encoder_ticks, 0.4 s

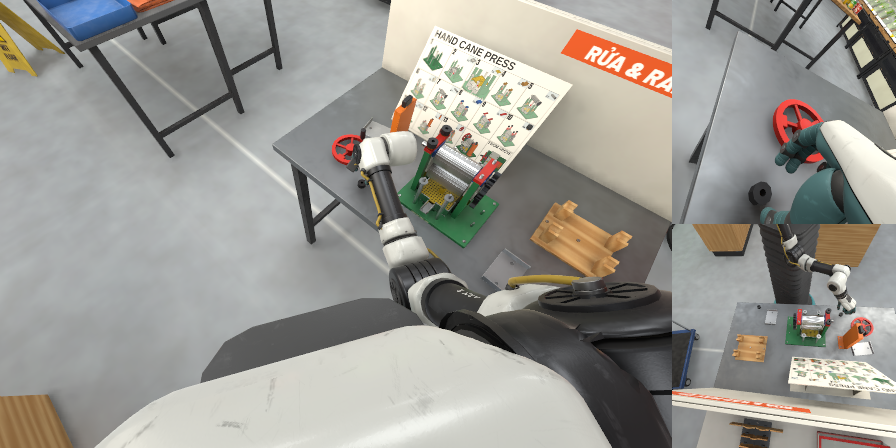R joints 21 3 80 9 -64 -11, 560 -232 65, 0 0 -100, 99 17 0, 44, tips 15 17 124, 24 76 126, 7 77 126, -10 40 66, -22 39 60. Torso joints 448. Base. Camera 55 -20 733, 47 -12 -87, -25 -97 0
2284,2080,2958,2156,1317,1918,44,15,17,124,24,76,126,7,77,126,-10,40,66,-22,39,60,448,0,0,2048

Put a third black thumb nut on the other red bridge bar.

2286,2078,2867,2164,1403,1902,44,15,17,124,24,76,126,7,77,125,-10,40,66,-21,39,59,448,0,0,2048
